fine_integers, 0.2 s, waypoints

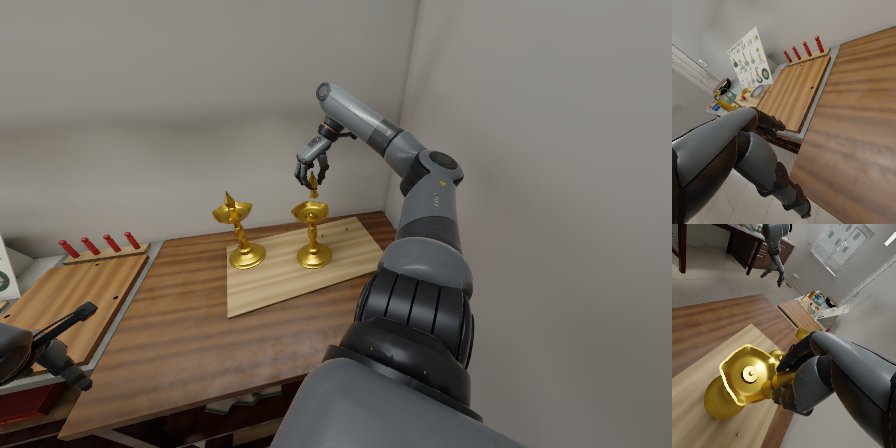R 418 -626 294, 0 0 -100, 62 79 0, 21, tips 16 29 123, 25 66 124, 6 66 124, -14 42 57. L 605 -18 159, 0 0 -100, -100 0 0, 96, tips 17 13 122, 29 -106 123, 6 -107 125, -18 -107 121. Base. Head -65 38. Camera 87 -79 620, 33 -72 -61, -91 -42 0
41847,-62570,29432,10204,29661,-10,2070,1585,2885,12264,2523,6586,12440,560,6625,12380,-1350,4227,5660,60549,-1800,15898,22218,-22209,-17,9600,1685,1262,12196,2906,-10595,12350,560,-10687,12460,-1799,-10704,12098,0,0,0,-11348,6584

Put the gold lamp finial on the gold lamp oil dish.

41057,-59202,28608,7329,30563,97,595,2059,6110,10932,2424,4788,11836,560,5058,11733,-1327,4149,5704,60566,-1811,15939,22215,-22215,-4,9600,1683,1262,12196,2906,-10595,12350,560,-10687,12460,-1799,-10704,12098,-4,0,-3,-11345,6587
